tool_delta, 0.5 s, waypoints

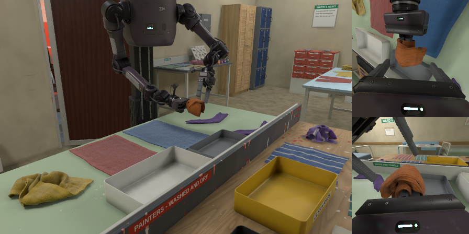R 110 388 1300, 88 17 -45, -44 -7 -89, 4. L 135 338 1337, -23 87 -45, 39 50 77, 110. Base. Camera 562, 0 31 95, 100 0 0

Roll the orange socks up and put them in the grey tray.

R500500500500500500497 L500500555483500500499 B500500500
